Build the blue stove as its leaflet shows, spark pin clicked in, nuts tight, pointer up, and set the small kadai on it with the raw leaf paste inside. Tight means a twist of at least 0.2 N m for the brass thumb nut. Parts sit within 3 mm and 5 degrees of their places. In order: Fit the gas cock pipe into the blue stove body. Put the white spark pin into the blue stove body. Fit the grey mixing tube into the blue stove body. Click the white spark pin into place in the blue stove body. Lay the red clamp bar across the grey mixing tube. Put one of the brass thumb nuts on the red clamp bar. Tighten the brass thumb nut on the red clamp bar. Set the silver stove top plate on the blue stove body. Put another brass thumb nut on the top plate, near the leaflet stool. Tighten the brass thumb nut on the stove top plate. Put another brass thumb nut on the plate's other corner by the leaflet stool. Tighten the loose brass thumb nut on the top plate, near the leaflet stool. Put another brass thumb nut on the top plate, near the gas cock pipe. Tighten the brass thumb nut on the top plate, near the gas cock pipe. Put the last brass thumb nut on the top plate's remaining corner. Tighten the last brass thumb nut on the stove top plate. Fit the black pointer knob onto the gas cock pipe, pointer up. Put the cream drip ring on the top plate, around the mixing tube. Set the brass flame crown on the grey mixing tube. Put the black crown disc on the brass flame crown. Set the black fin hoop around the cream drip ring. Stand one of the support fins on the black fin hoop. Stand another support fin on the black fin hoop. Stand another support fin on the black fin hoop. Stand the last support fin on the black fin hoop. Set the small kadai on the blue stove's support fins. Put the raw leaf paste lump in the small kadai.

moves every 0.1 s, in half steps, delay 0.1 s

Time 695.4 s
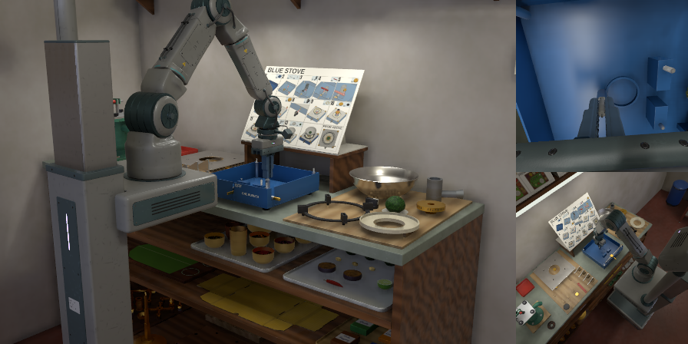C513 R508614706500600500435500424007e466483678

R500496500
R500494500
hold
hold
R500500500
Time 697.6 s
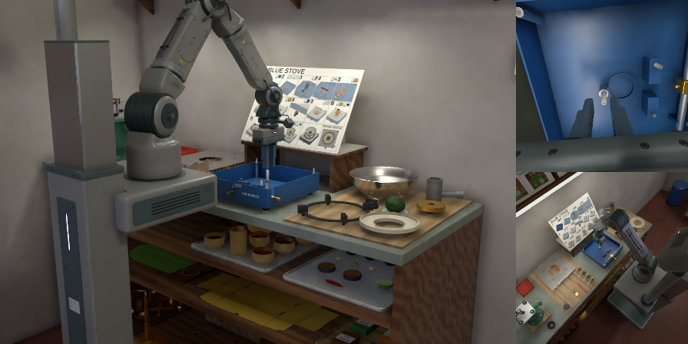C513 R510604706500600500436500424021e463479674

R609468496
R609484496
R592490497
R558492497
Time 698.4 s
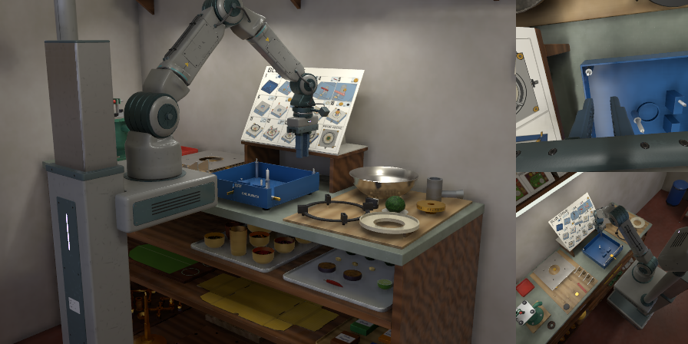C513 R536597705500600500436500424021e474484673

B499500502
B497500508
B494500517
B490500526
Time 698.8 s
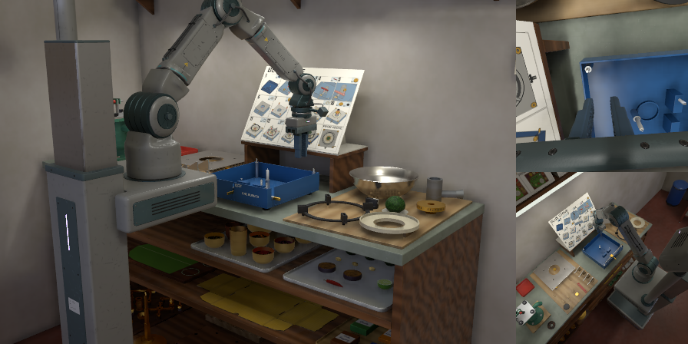C513 R534597707500600500437500423021e474484673

B487500534
B484499541
R499500501 B481499549
B478499555
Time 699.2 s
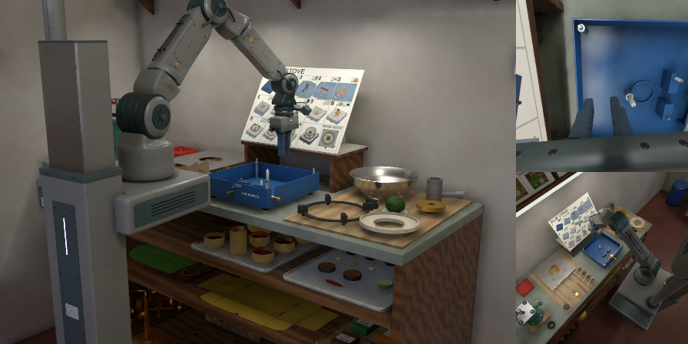C513 R518597714500600500446500416021e464484674

B476499560
B474499567
B472498573
R497498500 B471498578
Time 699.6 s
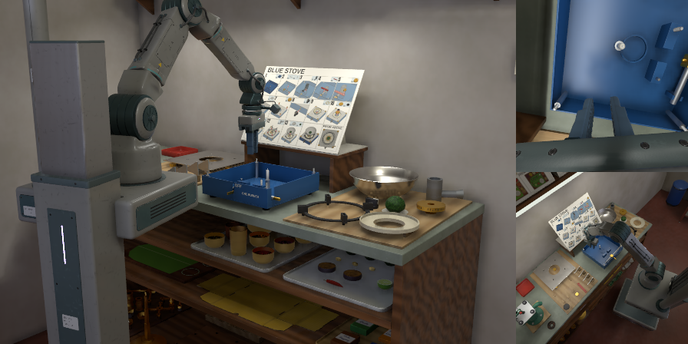C513 R491597723500600500463500407021e446484673

B470498581
B469498582
B469498584
B469498584
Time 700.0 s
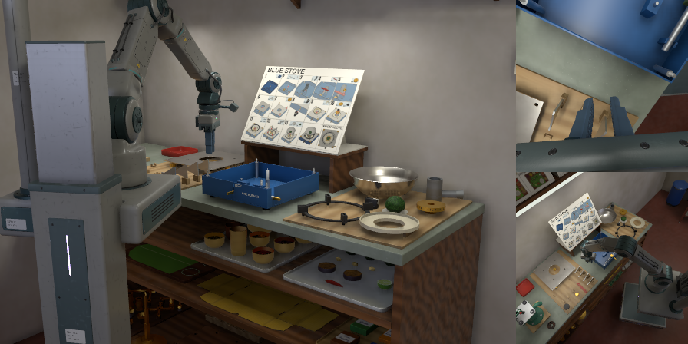C513 R454597725500600500486500401021e423484666

B469497584
B470497582
B471498579
B473498572
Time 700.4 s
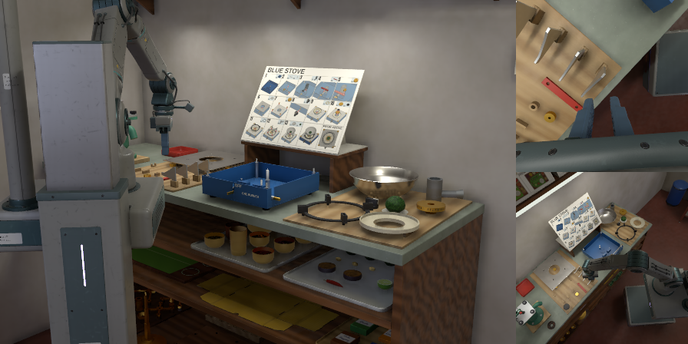C513 R418597719500600500511500401021e401484654

B475498568
B477498564
B479498557
R503500500 B481499549
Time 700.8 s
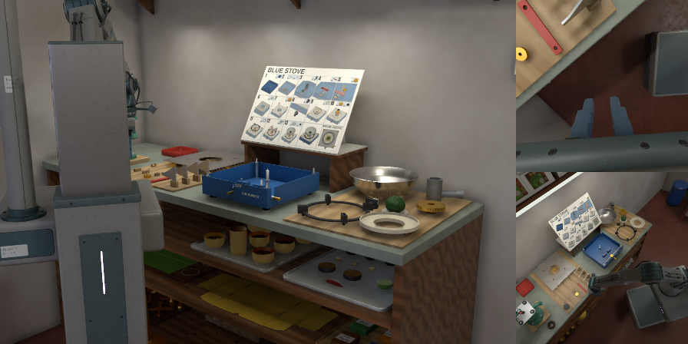C513 R390597708500600500530500405021e386484641

B484499541
B488499533
B491499526
R501502501 B494499517
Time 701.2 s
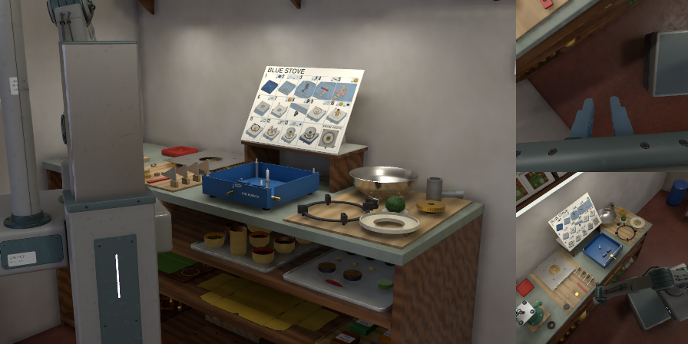C513 R376597699500600500540500409021e379484630

R504500501
B495499497
B486499483
B473500464
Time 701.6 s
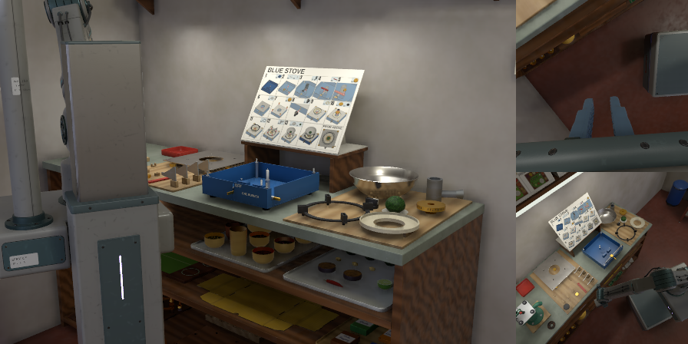C513 R375597697500600500542500409021e378484628

R503498497 B462501443
R506500500 B453503427
R504500501 B447504418
B443505414
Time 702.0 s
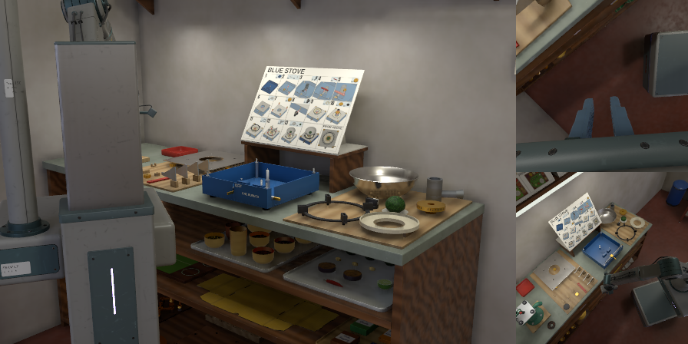C513 R401597685500600500529500404021e392484618

R501498499 B443506415
B445506419
B449505428
B456504441
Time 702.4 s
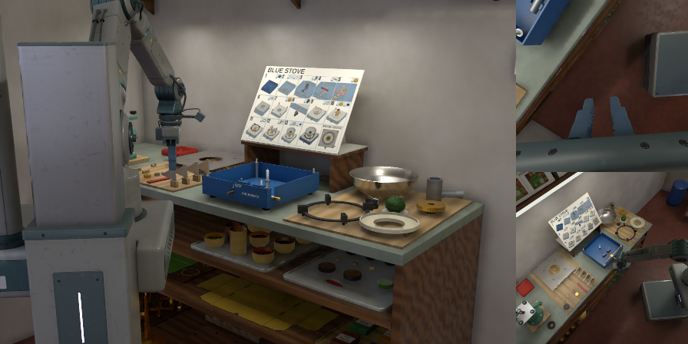C513 R440597662500600500507500400021e416484599

R496500502 B466503455
B478503470
R497502503 B490502487
R496502502 B502502494
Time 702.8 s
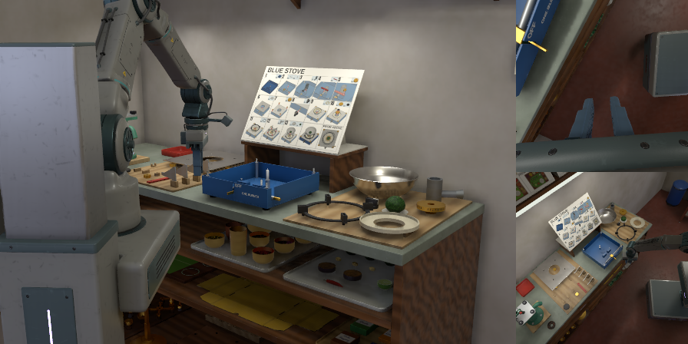C513 R458597646500600500494500400021e428484584

B515502488
B527501472
B537500454
R507502501 B547499440
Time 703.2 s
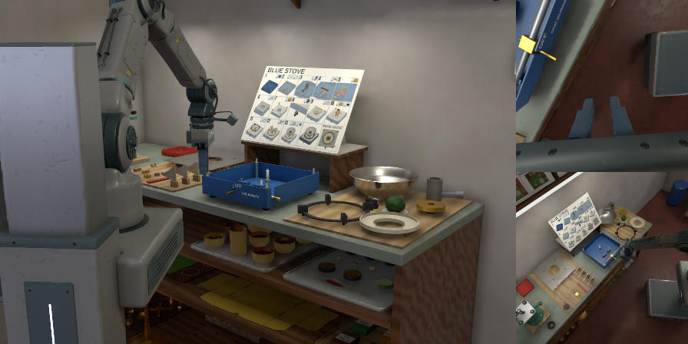C513 R463597652500600500490500400021e430484589

B555498433
B562497425
B566496419
B569495415
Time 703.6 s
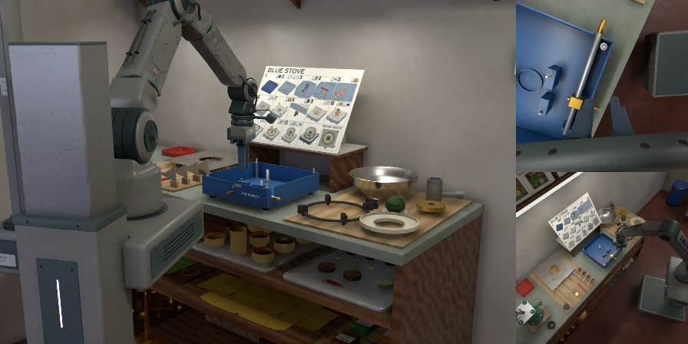C513 R493597665500600500473500404021e448484608

B570494415
R501500499 B569494417
B566495423
B561495430
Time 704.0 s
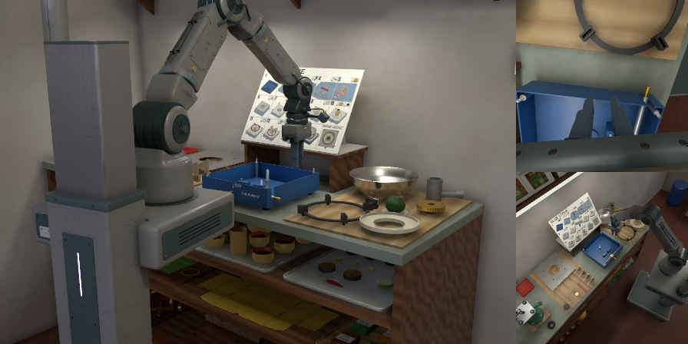C513 R534597673500600500451500413021e476484627

B554496438
R500498500 B546497448
B536498462
R497498500 B525498474
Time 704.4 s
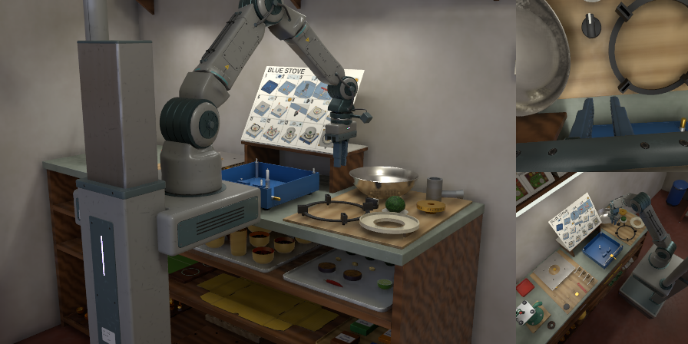C513 R564597673500600500437500422021e501484638

R497498500 B513498486
R496498502
R496498502
hold
